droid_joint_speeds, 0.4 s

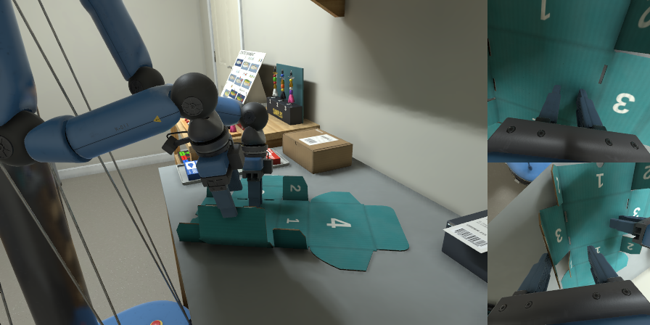R joints 5 -9 115 14 -96 9, 416 -193 138, 20 22 -96, 18 95 25, 64. L joints -23 15 67 13 -79 8, 471 -2 19, -4 -22 -98, 22 95 -22, 30. Torso joints 816. Base. Camera 436 -778 449, 1 93 -38, 100 -4 -6

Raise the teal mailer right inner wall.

[0.72, 0.13, -0.53, 0.59, -0.08, -0.66, 0.32, 0.00, 0.00, 0.00, 0.00, 0.00, 0.00, 0.68, 0.000, 0.000, 0.000, 0.000]
